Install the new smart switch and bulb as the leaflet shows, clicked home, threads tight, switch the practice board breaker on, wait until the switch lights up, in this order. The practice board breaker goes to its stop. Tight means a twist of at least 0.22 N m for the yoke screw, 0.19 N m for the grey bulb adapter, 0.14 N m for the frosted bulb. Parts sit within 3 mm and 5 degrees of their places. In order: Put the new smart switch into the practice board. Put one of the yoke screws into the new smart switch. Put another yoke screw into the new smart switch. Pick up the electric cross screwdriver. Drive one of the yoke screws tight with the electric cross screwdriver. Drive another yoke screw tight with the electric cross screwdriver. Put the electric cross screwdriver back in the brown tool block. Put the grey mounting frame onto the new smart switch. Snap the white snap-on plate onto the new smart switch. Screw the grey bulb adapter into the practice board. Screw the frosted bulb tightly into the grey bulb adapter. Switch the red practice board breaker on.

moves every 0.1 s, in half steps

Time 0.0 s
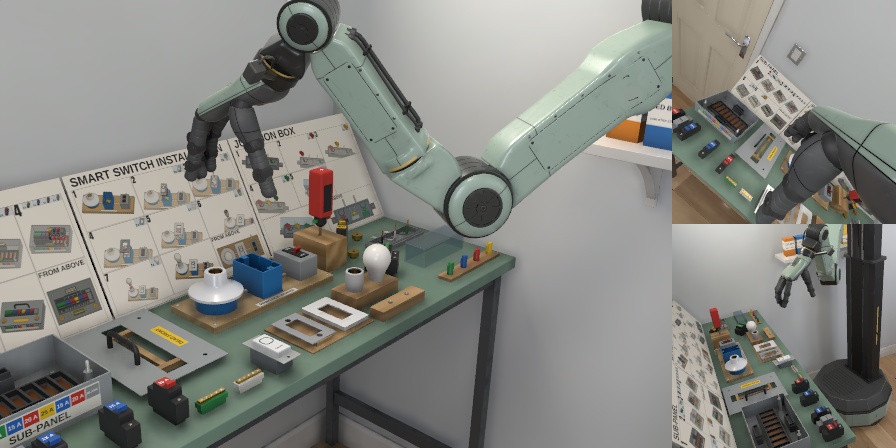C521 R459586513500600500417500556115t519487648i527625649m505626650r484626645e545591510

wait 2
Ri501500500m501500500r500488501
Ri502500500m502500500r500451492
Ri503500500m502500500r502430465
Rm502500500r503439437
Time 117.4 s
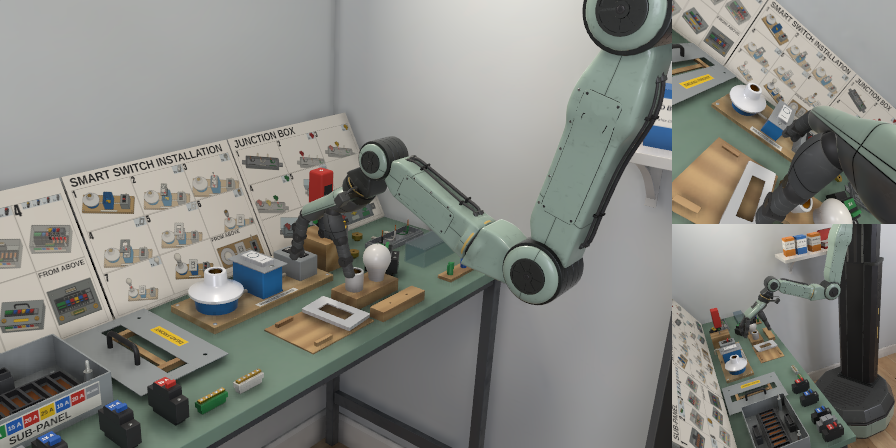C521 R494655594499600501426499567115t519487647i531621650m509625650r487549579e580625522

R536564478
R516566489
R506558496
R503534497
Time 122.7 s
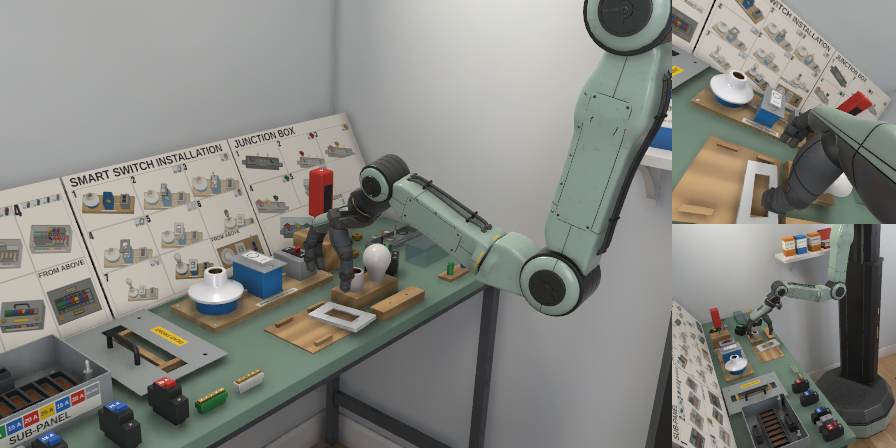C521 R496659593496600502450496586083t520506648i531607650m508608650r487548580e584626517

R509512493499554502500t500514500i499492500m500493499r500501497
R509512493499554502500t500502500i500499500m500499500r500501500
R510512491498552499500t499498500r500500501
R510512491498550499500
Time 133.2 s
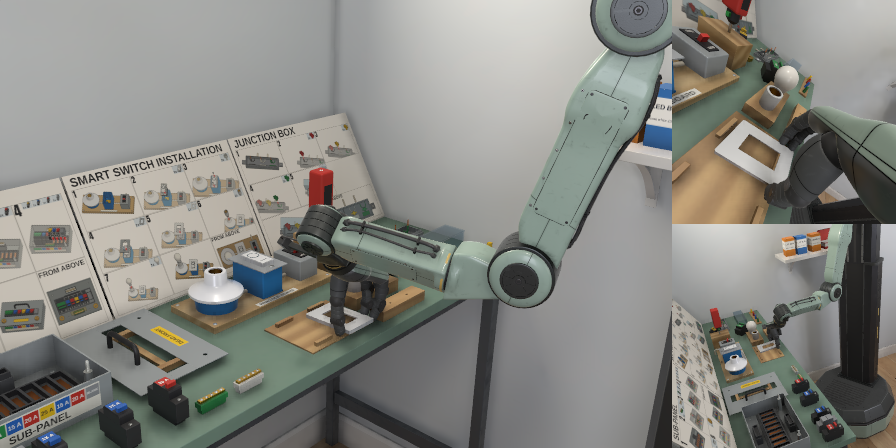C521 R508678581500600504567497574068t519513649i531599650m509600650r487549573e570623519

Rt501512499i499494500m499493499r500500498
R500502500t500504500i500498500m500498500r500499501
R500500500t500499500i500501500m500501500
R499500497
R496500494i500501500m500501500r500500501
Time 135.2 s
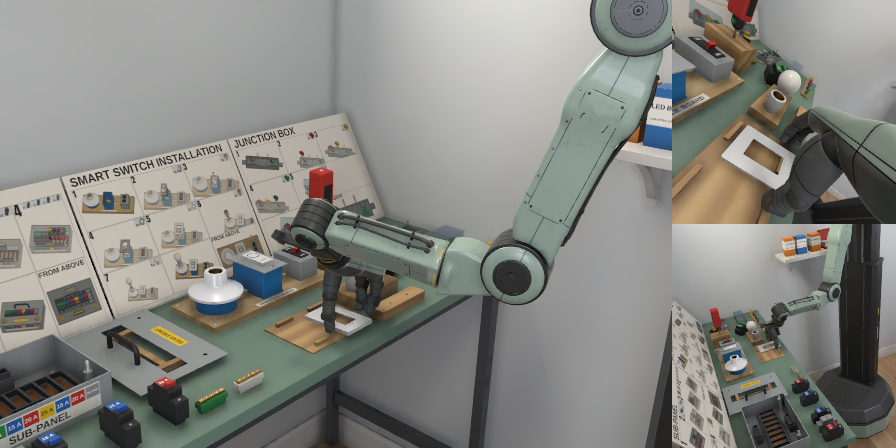C521 R505676582499600503567499575084t520503648i531605650m509606650r486548578e567622520

R489506510502502501500
R497510503t500504500
R498510499
R500510500
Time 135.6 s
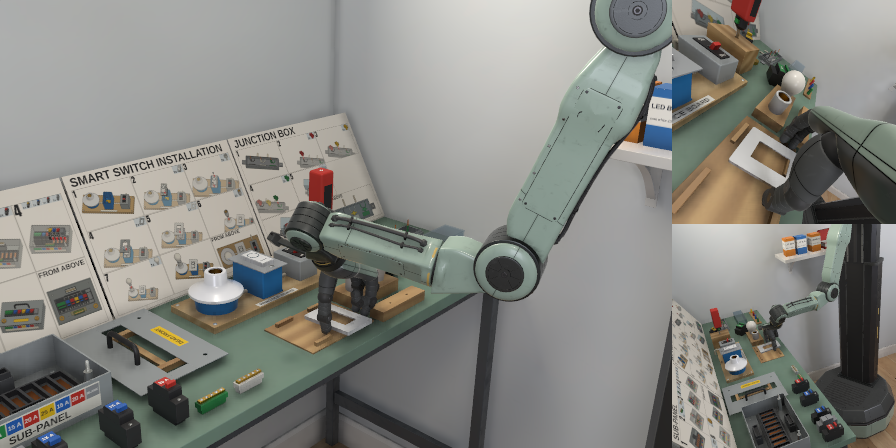C521 R503678583499600503567498574081t520506648i531605650m509606650r486548579e565621521

R500506500
hold
hold
R500506500t500501501
Rm499500501
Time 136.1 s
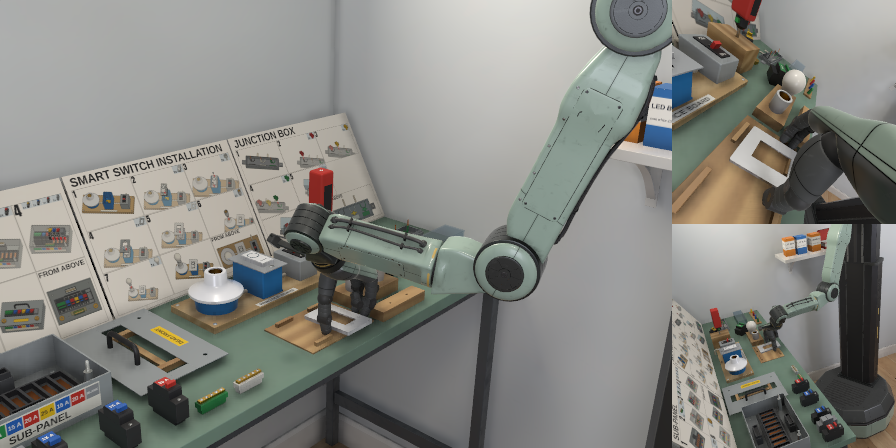C521 R503678583499600504567498574080t519507648i531605650m508606649r486548579e565621521

hold
hold
R503508499m500499500
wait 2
R500504500
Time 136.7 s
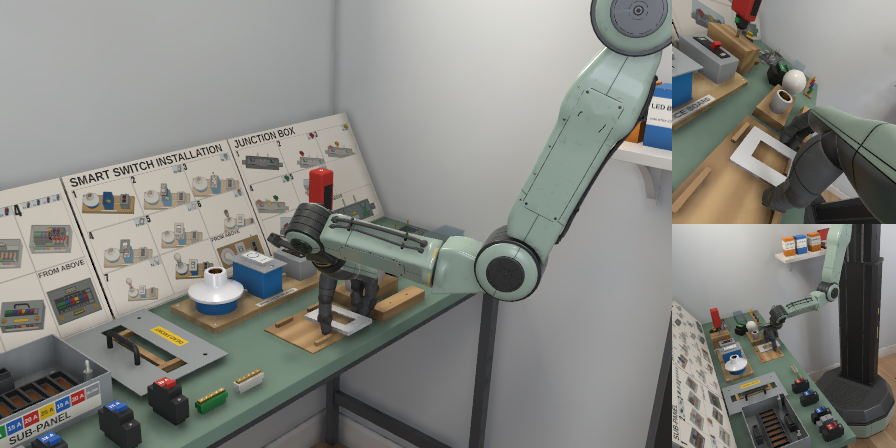C521 R503678583499600503567498574079t520507649i531605650m508605650r486548579e565621521

R500502500
R500500500
hold
hold
Rt500502500i500496500m500496500
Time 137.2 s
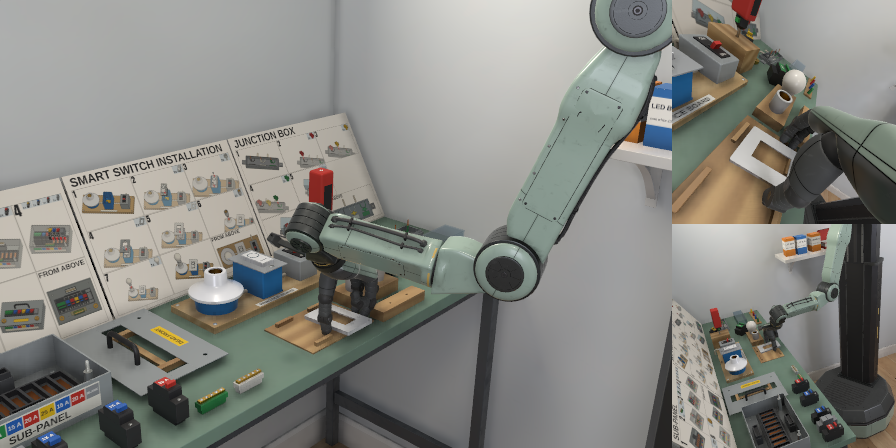C521 R503678583499600503567498574079t520507649i531605650m508605650r486548579e565621521

Rt500505500i500494500m500495500
Rt500509500m500495500
Rt500504500i500495500m500499500
Rt500498500i500499500
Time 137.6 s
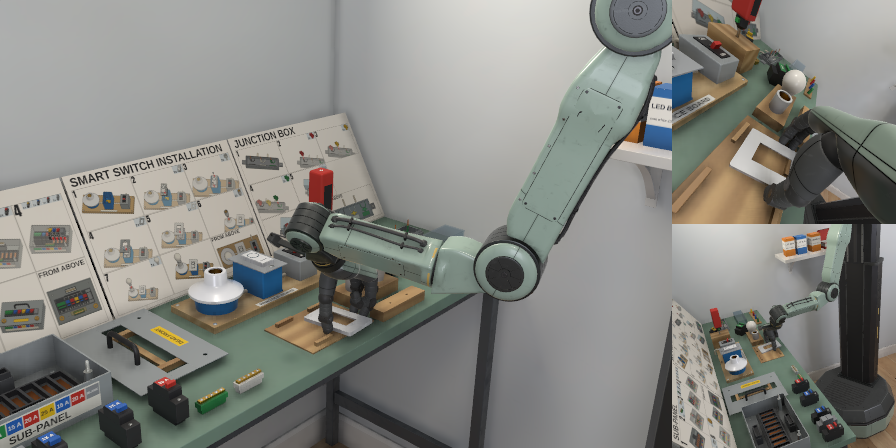C521 R503678583499600503567498574071t520511649i531600650m508602650r486548579e565621521

Rt500502500i499498500m500497499
Rt500507500i499496500m500495499r500500497
Rt500511499i499494500m500494499r500500496
hold
Rt501511499i500493499m500493499r500500497
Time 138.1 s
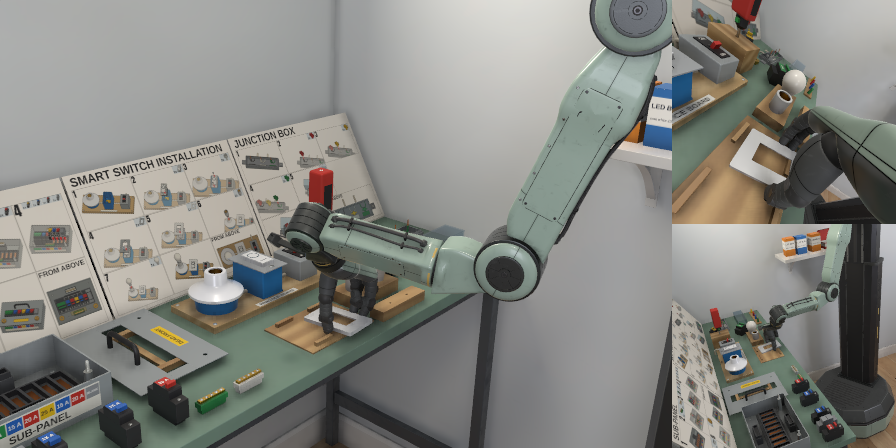C521 R503678583499600503567498574069t519512649i531599650m508601650r487548576e565621521

Rr500500497
Ri500493500r500500497
Rr500501497
R501498498502500501500r500501497
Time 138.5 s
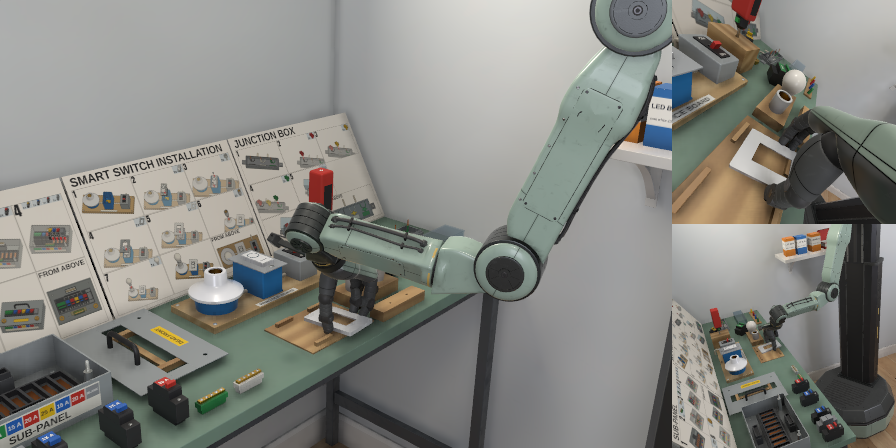C521 R503678583499600503567498574069t519512649i531599650m508600650r487549572e565621521

R503492499503500503500
R498488499504500506500r500501497
R488488497505500504500
R479494493504500502500
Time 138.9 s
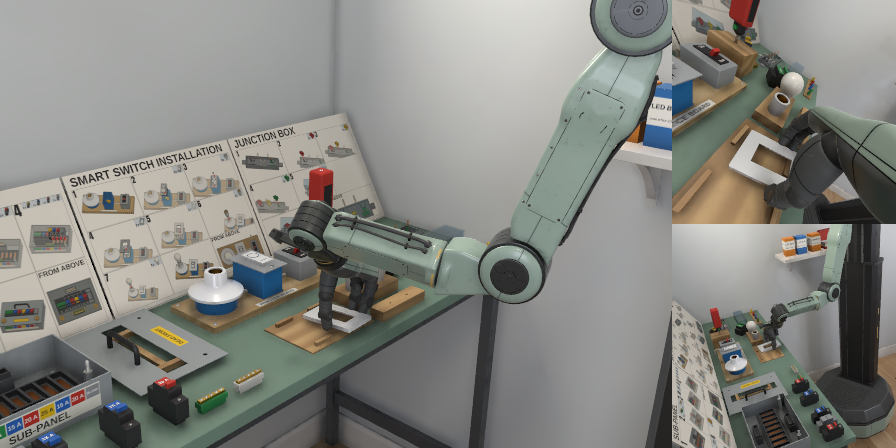C521 R502676583496600506567498574069t520511649i531598650m508600650r486550569e566622520

R474498491t500512500r500502498
R472500490
R470498489
R475498492
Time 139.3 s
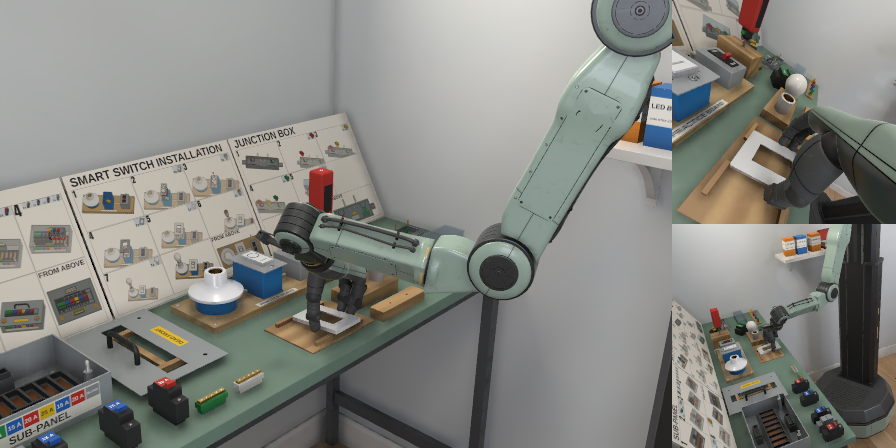C521 R496676581496600507567498574068t519512649i531598650m508599649r486552567e561620521

hold
R496502500t501511499i499495500m500491500
Rt502509499
Rt502507499
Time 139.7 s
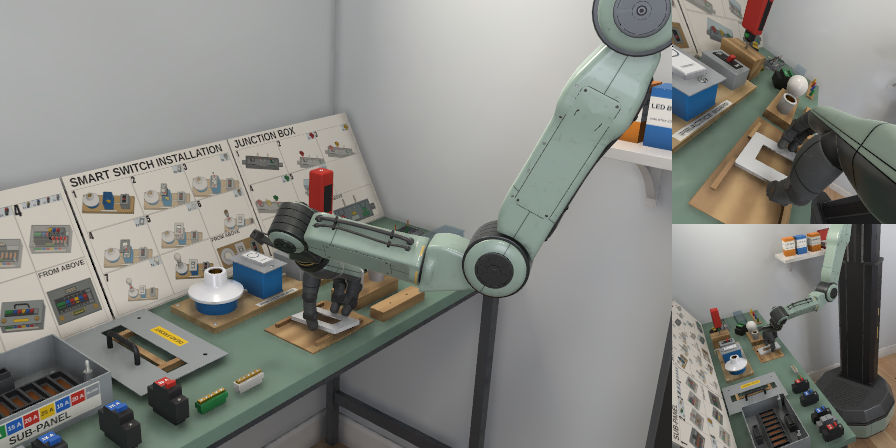C521 R495675580496600507567497574058t518517649i530590650m508599650r486552567e560620521

Rt501503500i500501500m500496500
Rt500499500i501503500m500500499
Rm500501499
Rt500499500i500503500
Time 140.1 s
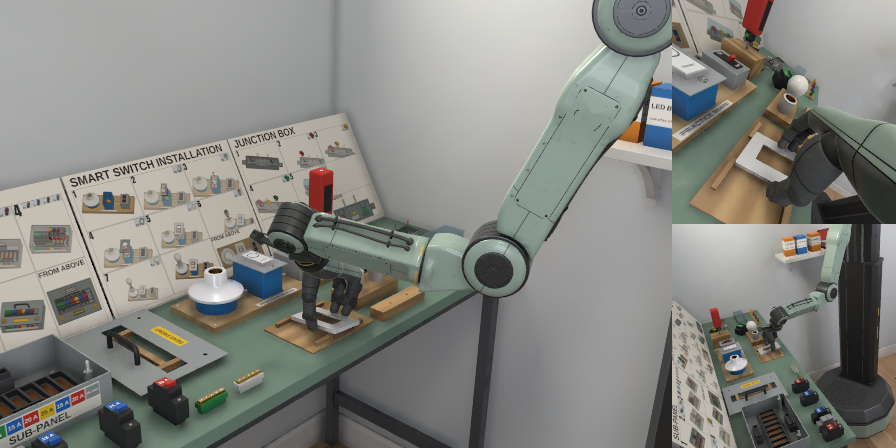C521 R494675580496600507567497574061t518516649i531591650m508600649r486552567e560620521

Rt500499500m500502500
Rt500498500i500503500
Rt500495500i500507500m500506501r500500501
Rt501491500i500515500m500511501r500498505
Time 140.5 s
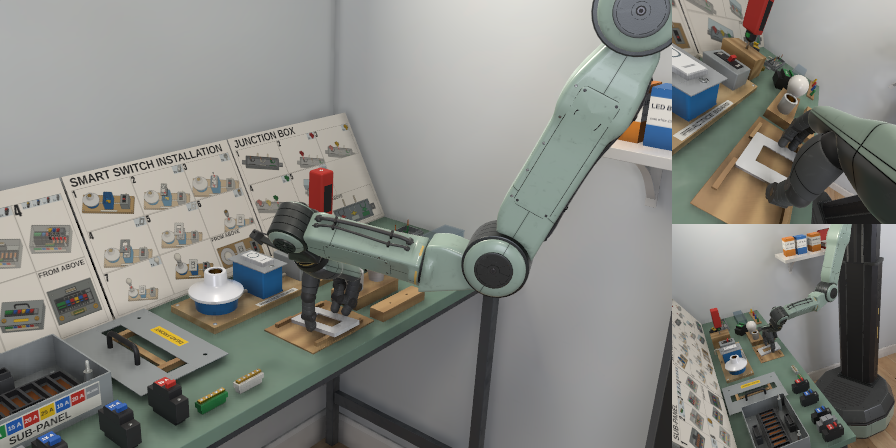C521 R494676580496600507567498574068t518513649i530597650m508603649r486552567e560620521

Rt501491500i500518499m500514501r500498506
Rt501493500i500510500m500507500r500499506
Ri500502500m501500500r500499507
Rm500496500r500499506
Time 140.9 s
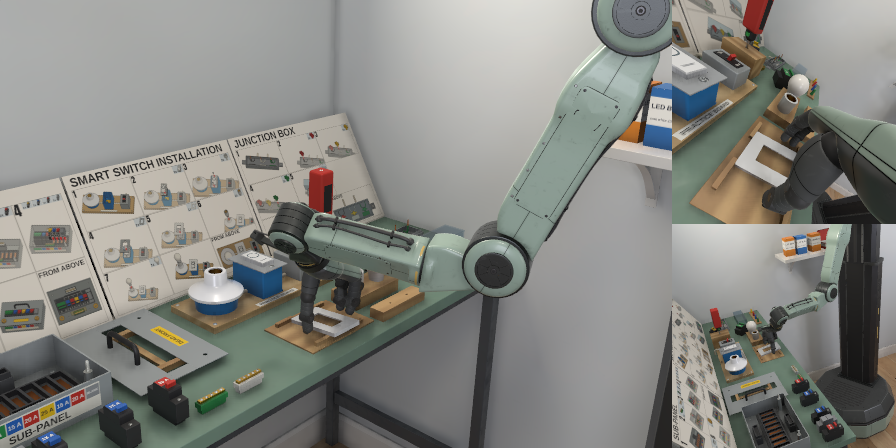C521 R494676580496600507567498574087t519505649i530609650m508612650r487550576e560620521

Ri500498500m500496500r500498505
Rm500497500
Rm500498500
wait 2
R507502499494500498500t500501500i500499500
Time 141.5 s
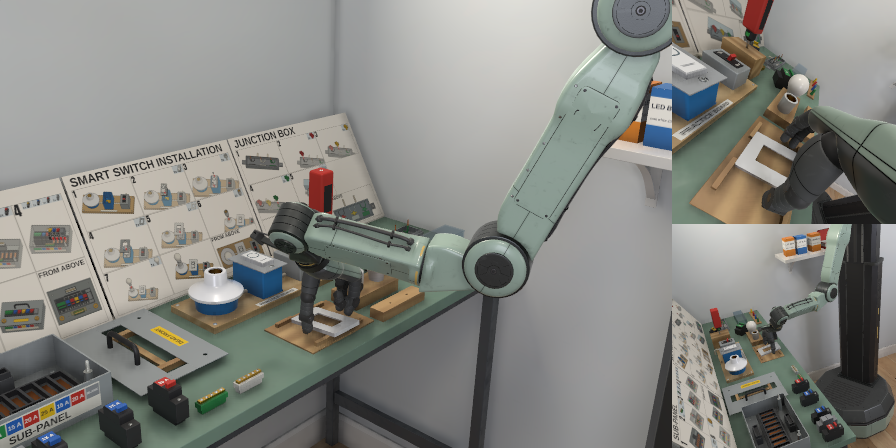C521 R494676580496600507567498574085t519504649i530608650m508608650r487548580e560620521

R512504497490500493500t501506500i500497500m500497499r500500499
R512508498492500494500t500501500i500498500m500499500r500501500
R507512499495500496500t500505500i500497500m500497500
R504510500t500498500i501500500m500500501r500500501
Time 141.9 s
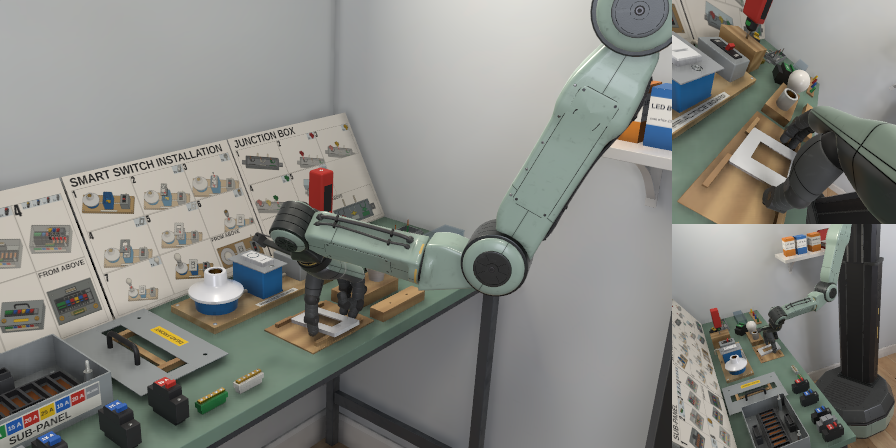C521 R497678580499600501567500574080t519507649i530606650m508606650r486549579e560620522

hold
Ri500501500m500501500
Rt500499500
Rt500502500i500498500m500498500
Rt500505500i500495500m500495500
Rt500509500i500495500m500491500
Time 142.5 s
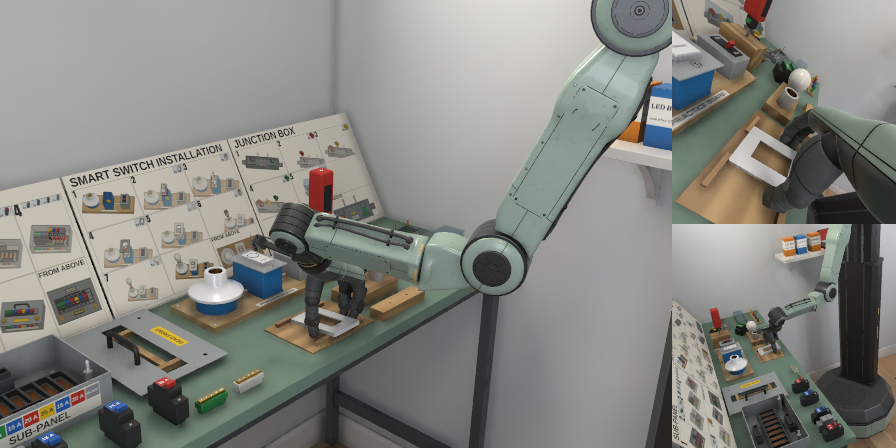C521 R497678580500600501567500574077t519508649i531604650m508604650r487548580e560620522

Rt500505500i500495500m500495500
Rt500499500i500495500m500495500
Rt500499500i500499500m500499500
Rt500507500i500498500m500497499r500500499
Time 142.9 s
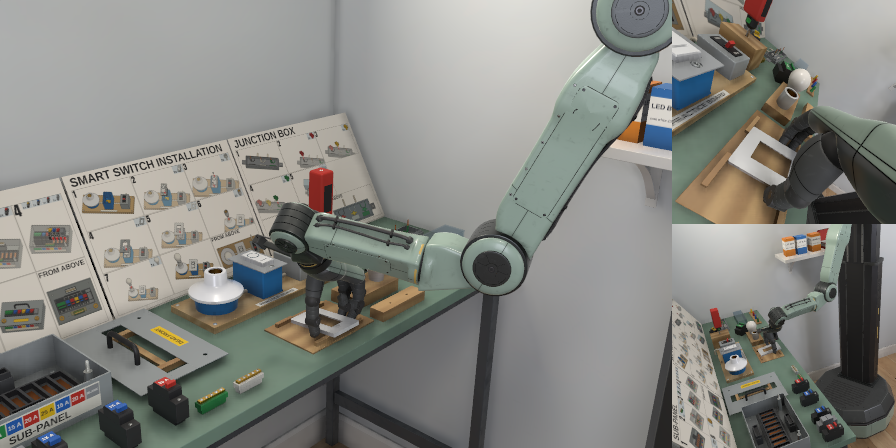C521 R497678580500600501567500574071t519509649i531599650m508599650r487548580e560620522

Rt501515499i500497500m500496499r500500496
Rt501518499i499494500m500493499
Rr500500496
Rt501516499i499491500m500490499r500500497
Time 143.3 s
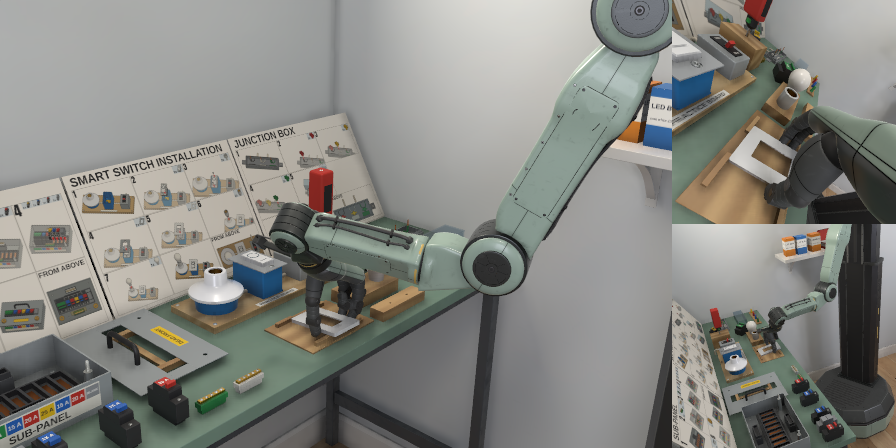C521 R497678580500600501567500574068t520513649i530600650m508600650r487548576e560620522

Rr500500497
Rr500500497
Rm500491498r500501497
R501498498503500503500
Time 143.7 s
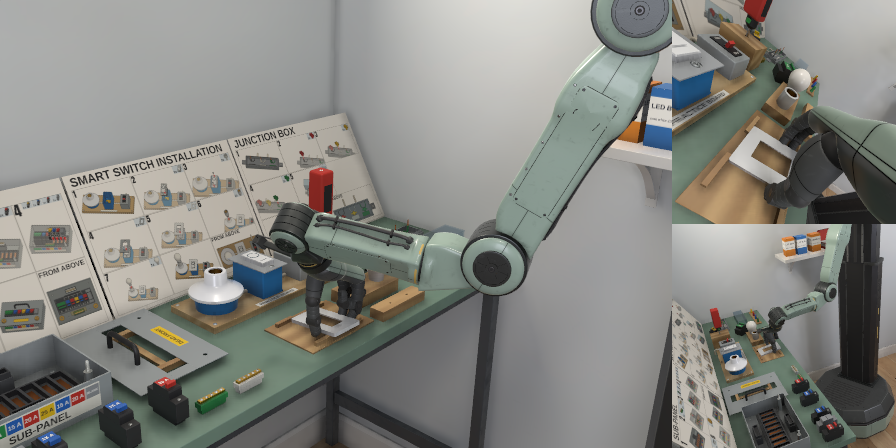C521 R497678580500600501567500574068t520512649i530599650m508599650r487549572e560620522

R501494498507500505500r500501497
R501494498506500507500
R503494499506500507500r500501497
R503496499506500507500
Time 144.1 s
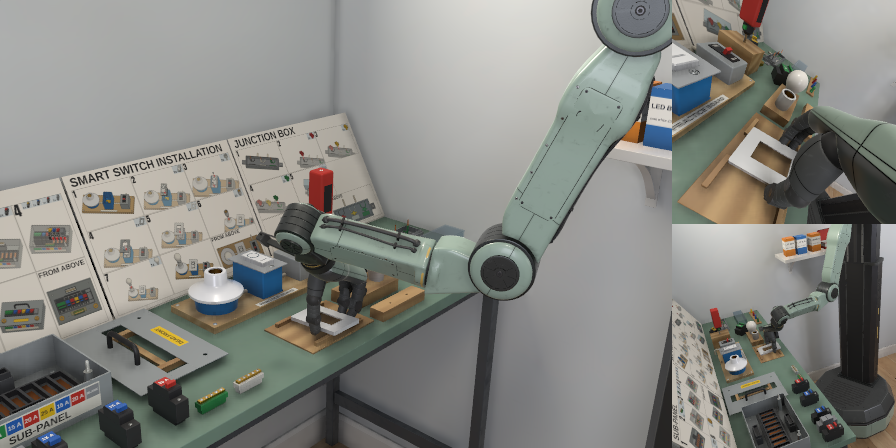C521 R497677580495600505567499574068t520512649i530599650m508599650r486550569e563621520

R497496501504500506500
R488498503503500503500t500517499r500502499
R483500504
R488500503
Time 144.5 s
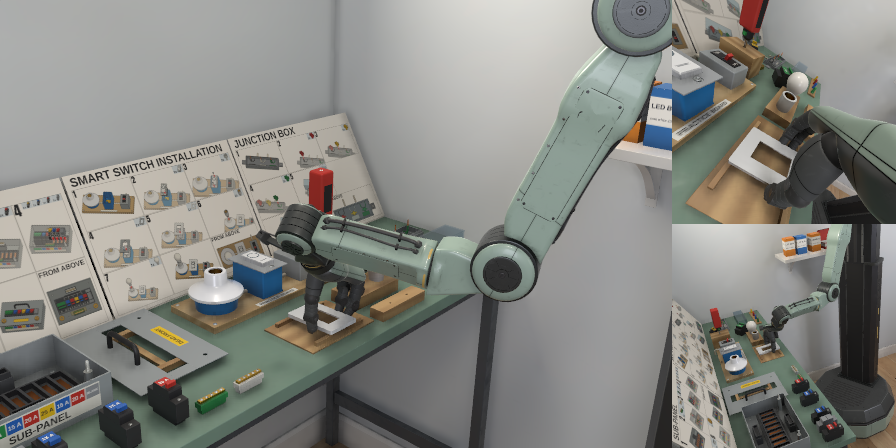C521 R495676580492599508567500574068t520512649i530599650m508599650r486551567e563621520

hold
hold
R501500498
hold
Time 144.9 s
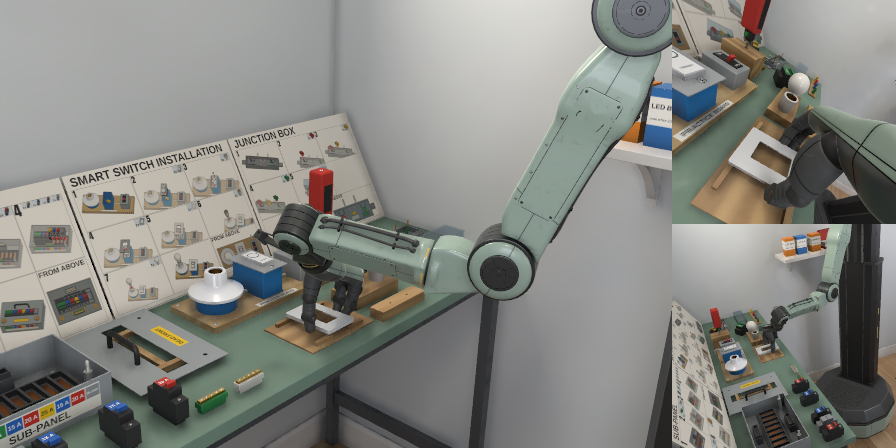C521 R494676580492599508567500574068t519512649i530599650m508599650r486552567e562621520

R500506500
R500510500
hold
hold
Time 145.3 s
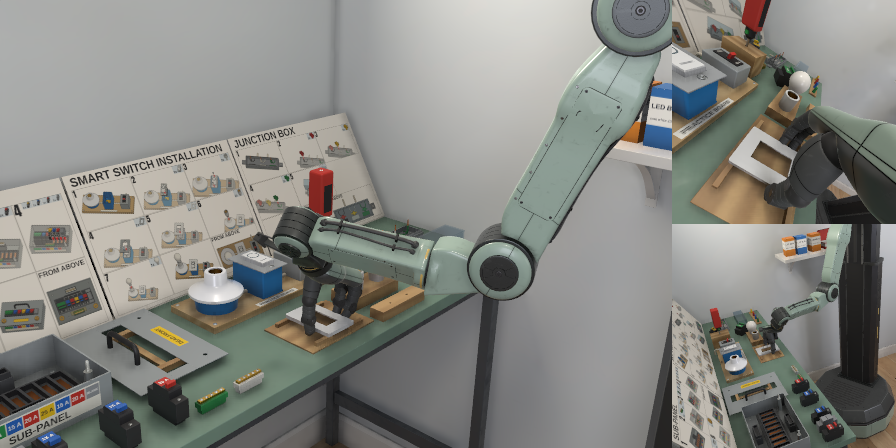C521 R494678580492599508567500574068t519512649i530599650m508599650r486552567e562621520

Rt501513499i500494499m500494499
Rt500504500i500498500m500498500
Rt500499500i500501500m500501500
hold
Rt500499500i500501500m500501500
Ri500501500m500501500
Rt500497500i500503500m500503500
Rt500494500i500506500m500507500r500498503
Rt500493500i500507500m500507500r500497507
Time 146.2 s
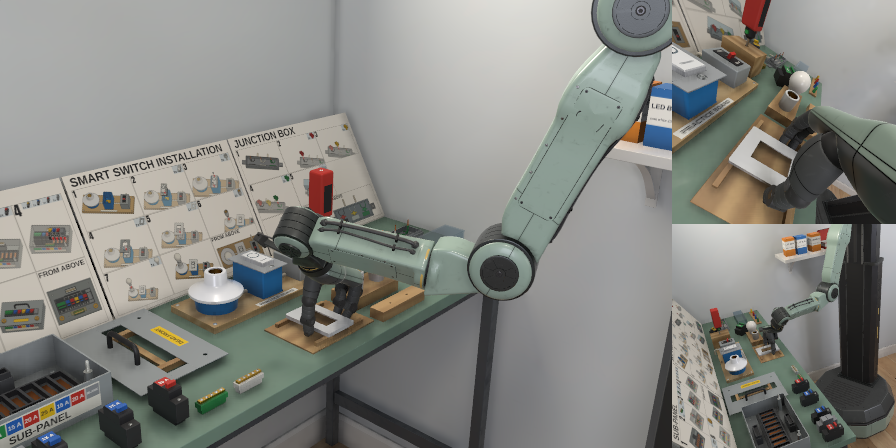C521 R494678580492599508567500574075t519509649i531602650m508602650r486552567e562621520

Rt500496500r500497508
R500500500r500498508
Rr500499506
hold
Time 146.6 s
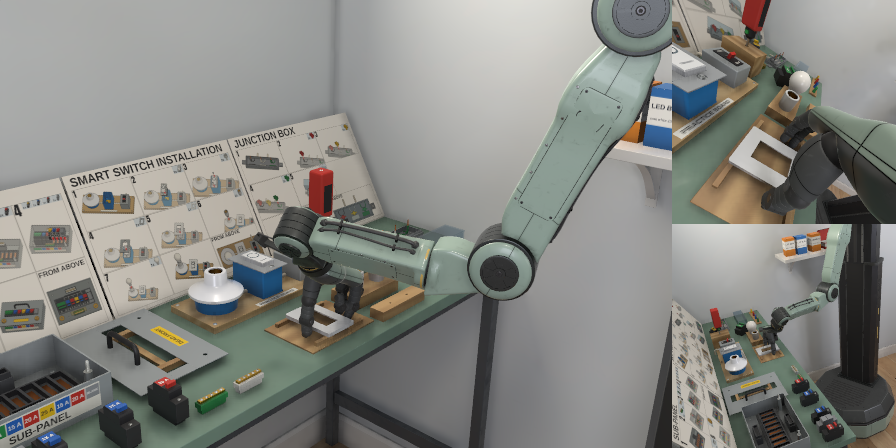C521 R494678580492599508567500574086t519503649i531608650m509608650r487548578e562621520

hold
R500474500500496500500t500496500i500504500m500504500
R499452502501488498500t500493500i500508500m500508500
R499464502502474496500t500490500i500511500m500511500
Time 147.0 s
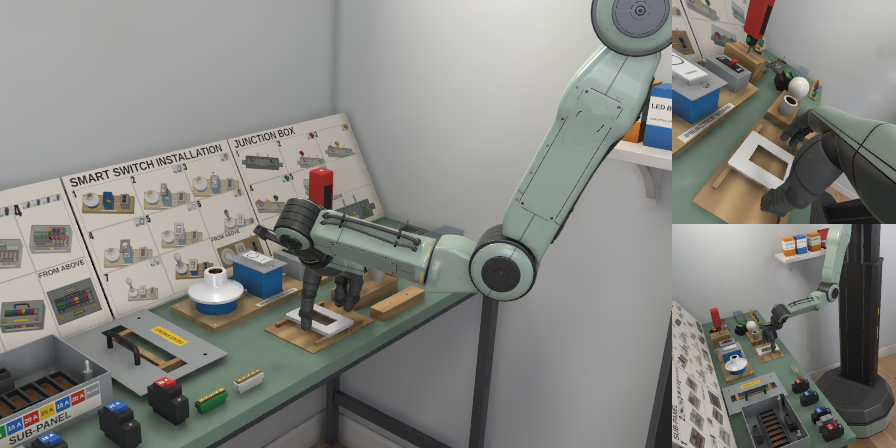C521 R494672580492599507564499577093t519500649i531612650m509612650r487548579e563621520

R497488501500462496500t500490500i500507501m500511500
R497500503501456494500t500491499i500508500m500510500
R497500503502454494500i500506499
R497500503502456496500
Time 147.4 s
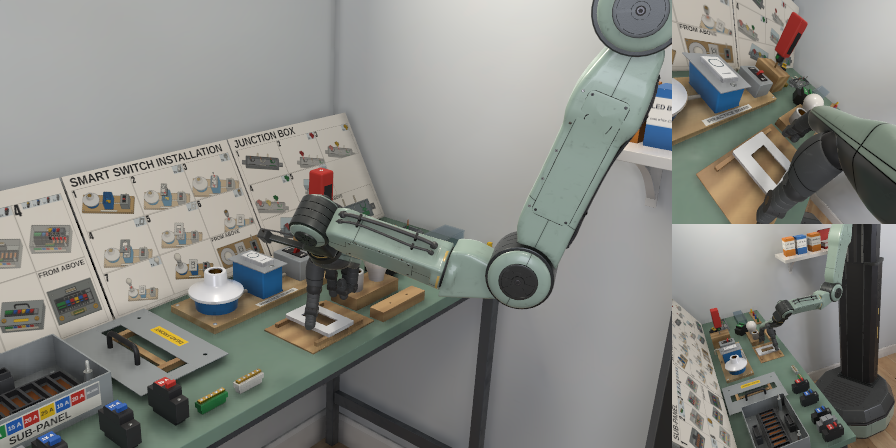C521 R494671581495600506537496593115t519488648i531623650m509625650r487548579e570623518

R497500503500456496500
R497500503500454496500
R497498503501454498500
R497500503501456498500
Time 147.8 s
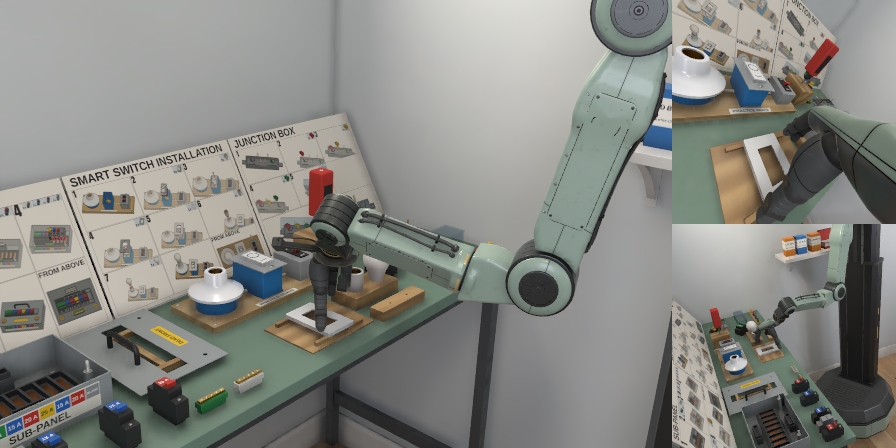C521 R493671581497600504502496600115t519488648i531625649m509626650r487548579e577625516

R497500503499456497500
R497500503499456497500
R498500504499456497500
R497498503499454497500
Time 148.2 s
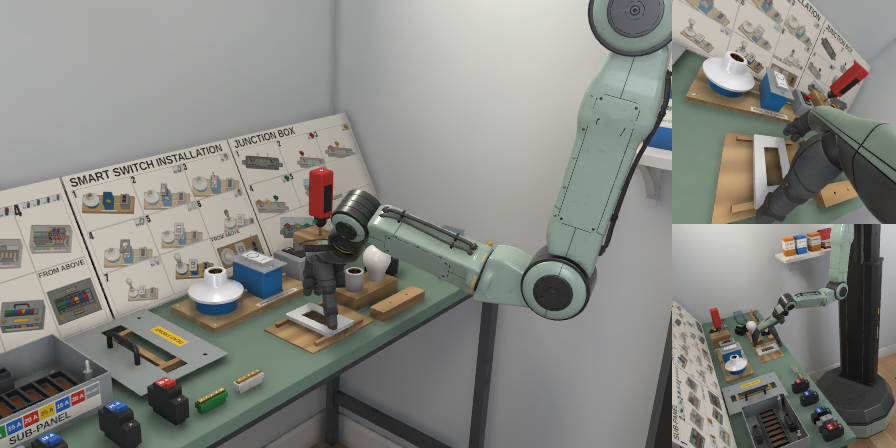C521 R492671582498600502468497595115t519488648i531626649m509626650r487548579e583626514

R497498503498454499500
R497500503498456499500
R497500503499456497500
R497500503498460499500
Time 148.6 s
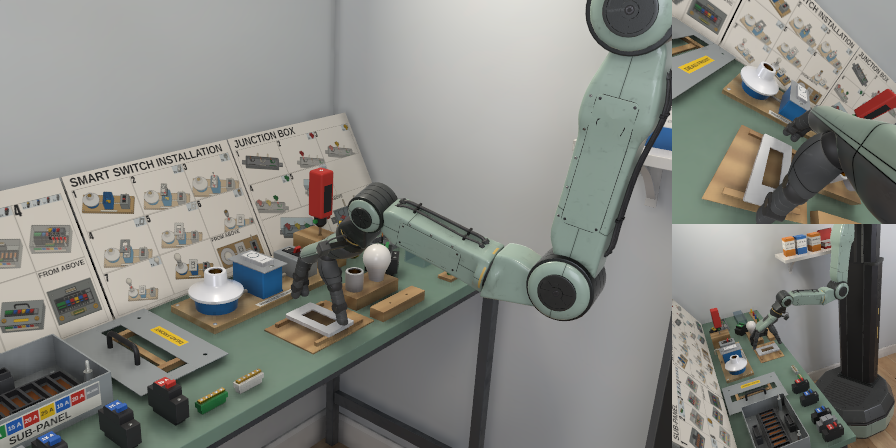C521 R491671583500600501438499578115t519488648i531626649m509626650r487548579e585626515

R498500504498466499500
R499500502500480500500
hold
R500500500
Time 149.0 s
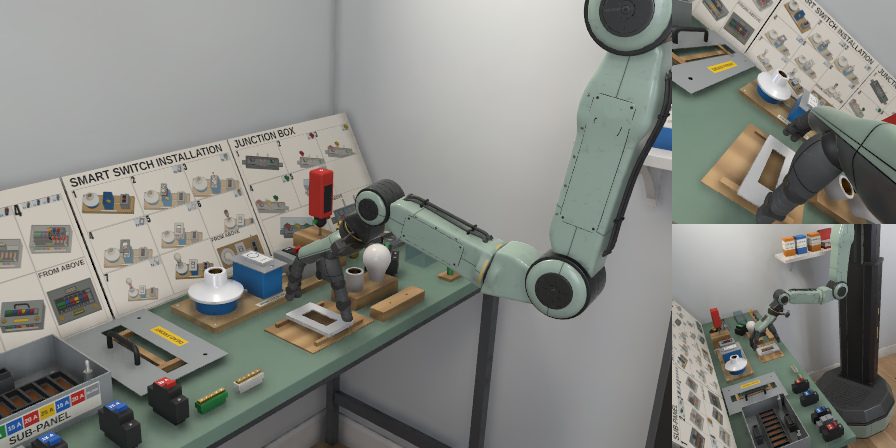C521 R491671583500600501426500567115t519488648i531626649m509626650r487548579e585626515

hold
hold
R500514500
R501530498
R501536498
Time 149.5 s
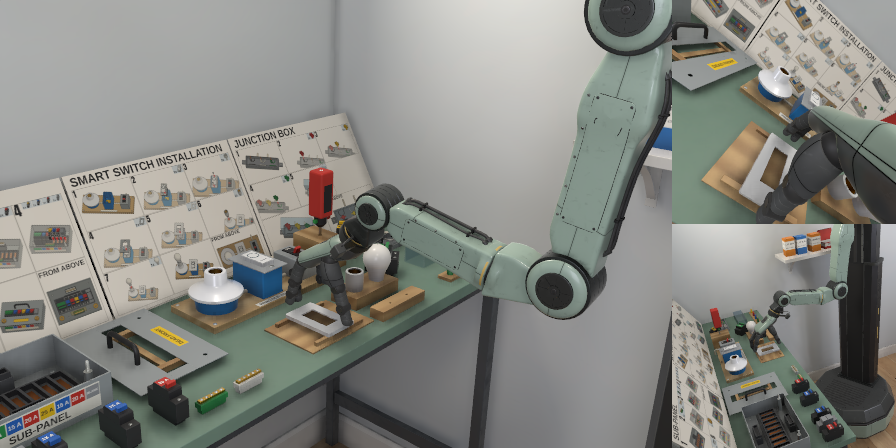C521 R491674583500600500426500567115t519488648i531626649m509626650r487548579e585626515

R500530500
R500518500501500503500
hold
hold
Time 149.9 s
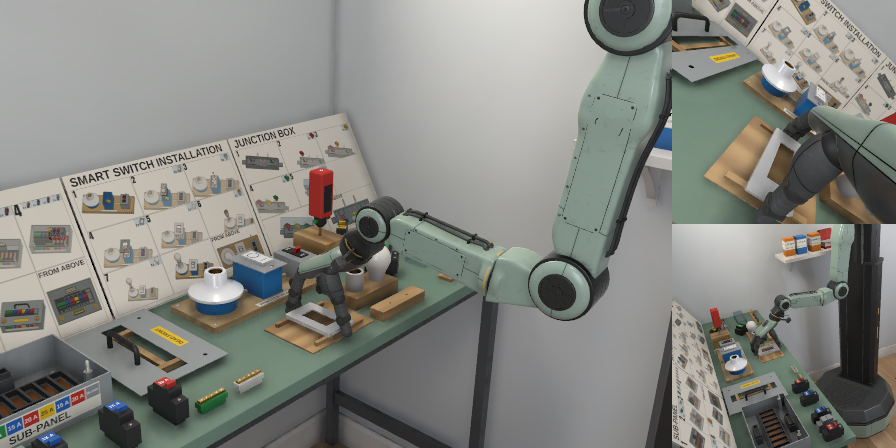C521 R491678583499600501426499567115t519487648i531626649m509626650r487548579e586626515

hold
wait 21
Rt500507501i500495501m500497500
Rt500509501i500492501m500494500
Rt500504501i500496501m500491500
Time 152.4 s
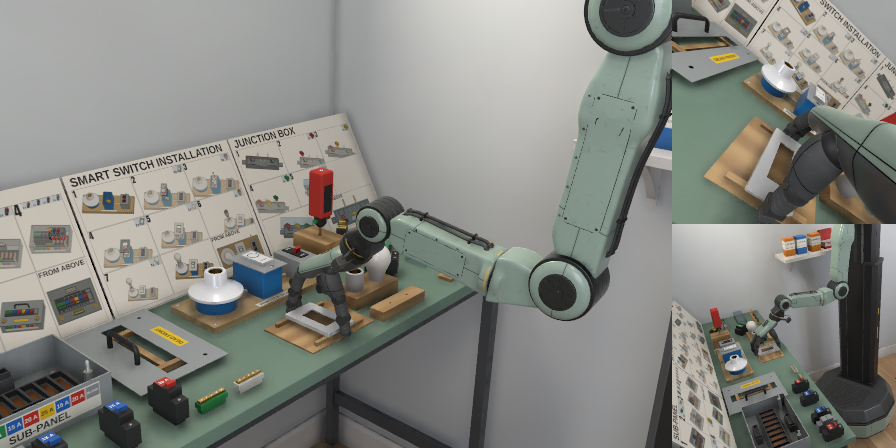C521 R491678583499600501426499567114t519490648i531623649m509623650r487548579e586626515

Rt500504501m499500500
Rt501513503i500495502m500498501r500500499
Rt501522504i499491502m500495501r500500496
Rt501524504i499488503m500490501
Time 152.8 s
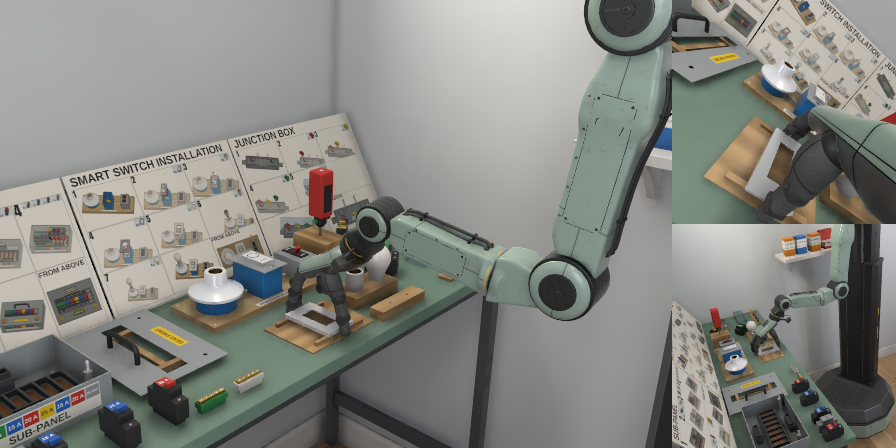C521 R491678583499600501426499567112t519492648i531623650m508623650r487548578e586626515

Ri499487503r500500496
Rr500500497
Rr500500497
Rr500501497
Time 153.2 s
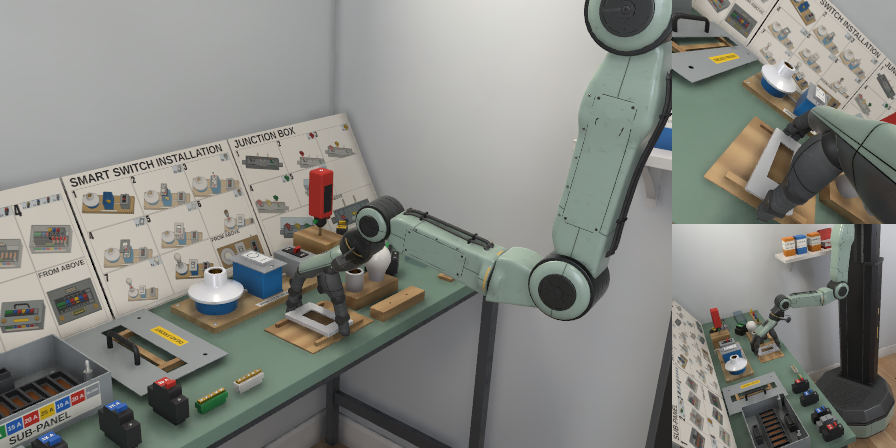C521 R491678583499600501426499567112t519492649i531623650m508623650r487548573e586626515

R500498500
R500488500r500501497
R500484500
R500490500r500501497
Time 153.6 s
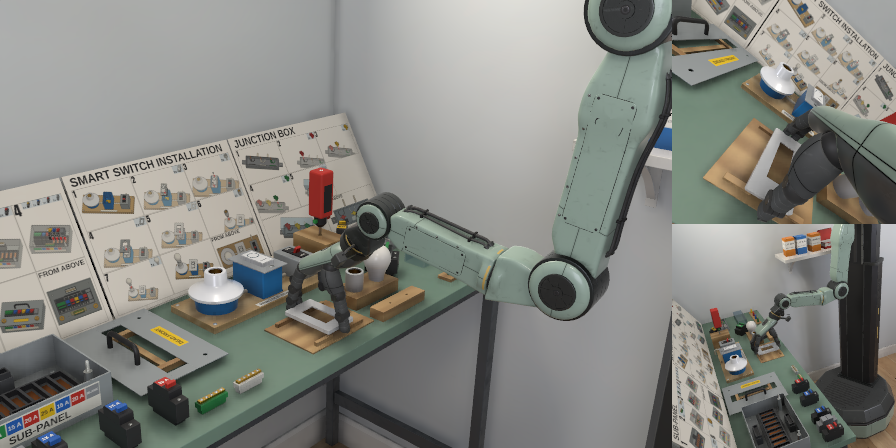C521 R491676583499600501426499567112t519492649i531623650m508623650r487549570e586626515

hold
hold
R498466504t500521503r500502499
R495430507
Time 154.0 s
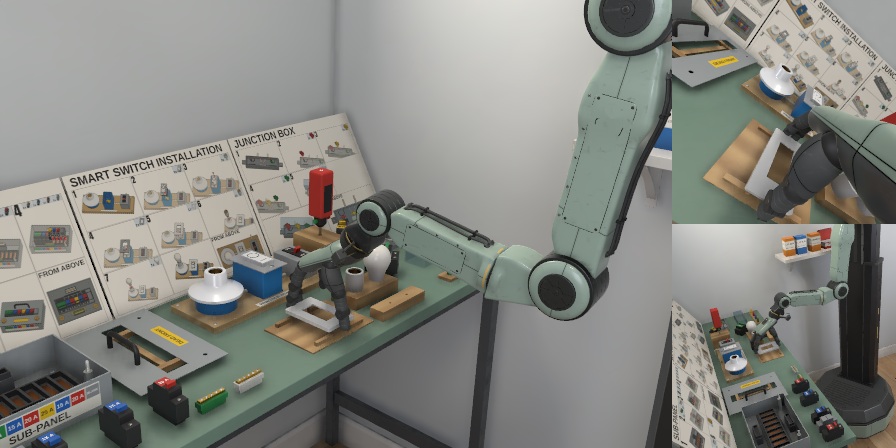C521 R491673583499600501426499567112t519492649i531623650m508623650r487551568e586626515

R484416517
R469422530
R450438550
R434458567
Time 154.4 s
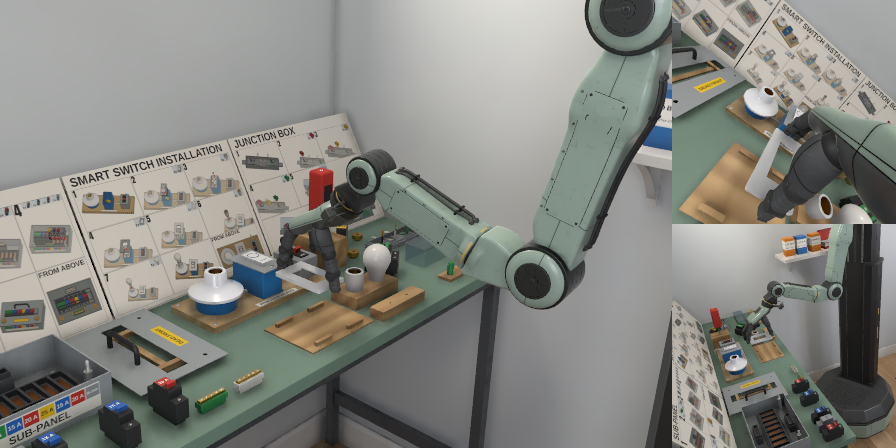C521 R484657590499600501426498567112t519492649i531623650m508623650r487552567e576624523

R425478578501498498500
R420490583
R420496583
R425500578
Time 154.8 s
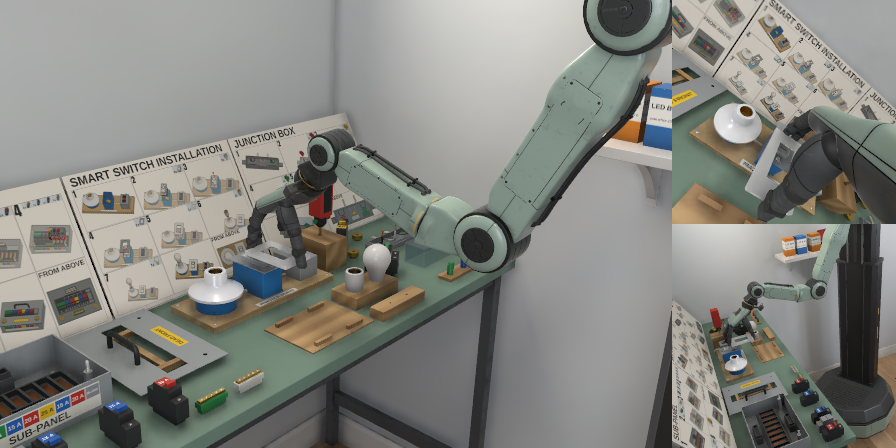C521 R470654605500600500425500566112t519492649i531623650m508623650r487552567e558615538

R441512560501500503500
R462524538
R481522518
hold
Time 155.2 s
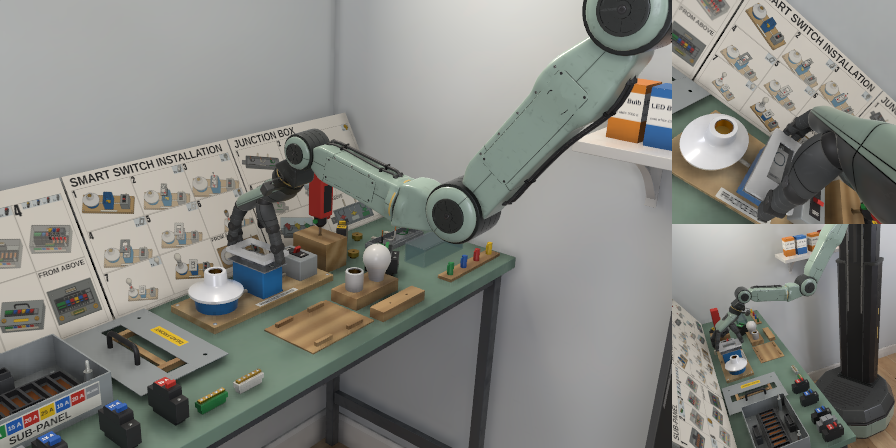C521 R458657617500600500425500566112t519492649i531623650m508623650r487552567e550608546

hold
hold
hold
hold
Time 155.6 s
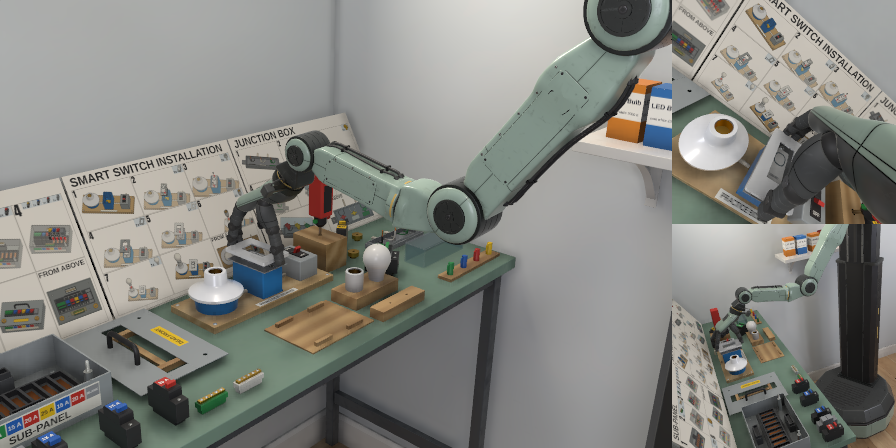C521 R458657617499600501425499566112t519492649i531623650m508623650r487552567e550609546

hold
R497502501
hold
R500500500
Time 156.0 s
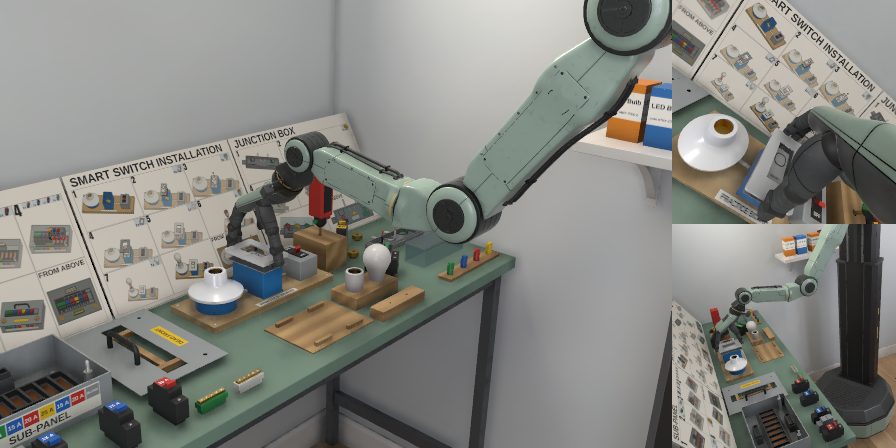C521 R458658618499600501425499566112t519492649i531623650m508623650r487552567e550608546

hold
hold
R503502499t500525503i499485503m500488501
R503506499498500499500t500533502i499480503m500483500
R502510501t501535502
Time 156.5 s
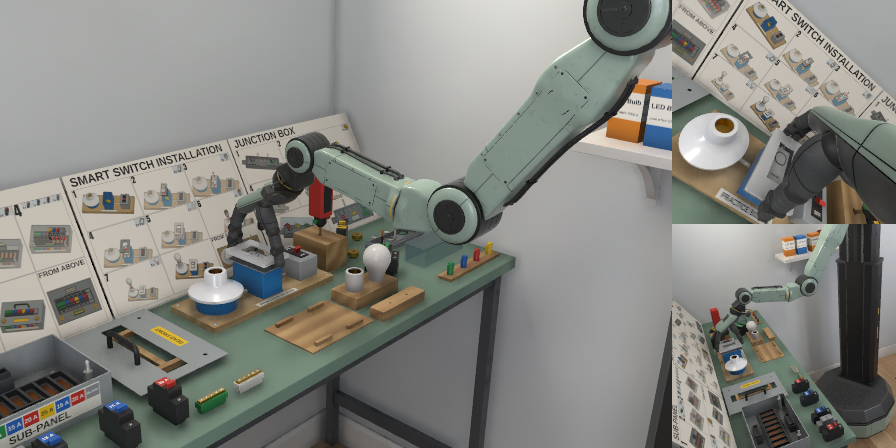C521 R458658617499600500425499566111t519492649i531622650m508622650r487552567e550609546

R500512500
R500514500
R500514500
R500510500500498500500
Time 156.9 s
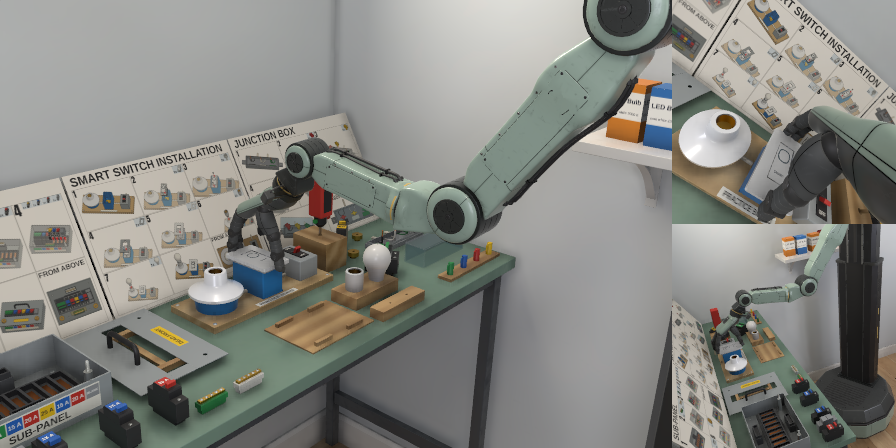C521 R458661617500600500425500566111t519492649i531622650m509622650r487552567e550609546

R500506500500496500500
R500502500500502500500
R500504500500508500500
R501504498500502500500
